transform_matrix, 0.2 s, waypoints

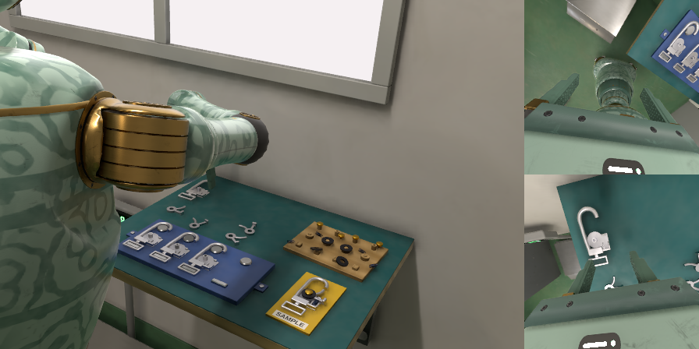R 636 -131 60, 22 -7 -97, -28 -96 0, 63. L 319 100 199, 0 0 -100, 1 -100 0, 110. Camera -477 -493 629, 89 16 -42, 21 -98 6
right matrix: 0.934 -0.280 0.223 0.636 -0.271 -0.960 -0.069 -0.131 0.233 0.004 -0.972 0.060; gripper: 0.063
left matrix: 1.000 0.006 -0.002 0.319 0.006 -1.000 0.001 0.100 -0.002 -0.001 -1.000 0.199; gripper: 0.110

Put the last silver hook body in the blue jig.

right matrix: 0.923 -0.280 0.263 0.669 -0.269 -0.960 -0.079 -0.118 0.275 0.002 -0.961 0.048
left matrix: 1.000 0.006 -0.003 0.319 0.006 -1.000 0.000 0.099 -0.003 -0.001 -1.000 0.199
